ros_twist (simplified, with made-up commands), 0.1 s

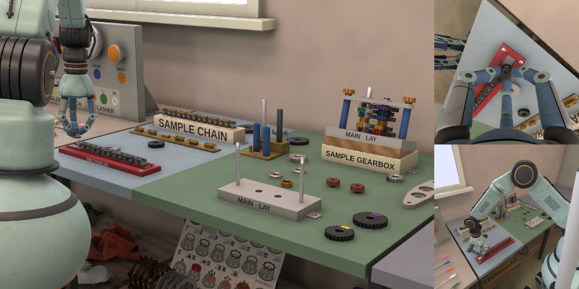R 350 345 61, -7 1 -100, 99 8 -7, 16, tips 0 -20 146, 13 8 145, -10 6 144. Base. Camera -635 -969 480, 73 62 -28, 64 -77 -1

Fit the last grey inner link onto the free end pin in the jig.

twist: {linear: {x: 0.000, y: 0.000, z: 0.000}, angular: {x: 0.00, y: 0.00, z: 0.00}}
gripper: {position: 0.001}
thumb: {thumb_x: 0.000, thumb_y: 0.000, thumb_z: 0.000}
index: {index_x: 0.000, index_y: 0.000, index_z: 0.000}
middle: {middle_x: 0.000, middle_y: 0.000, middle_z: 0.000}
cmd_vel: {linear: {x: 0.000, y: 0.000}, angular: {z: 0.00}}
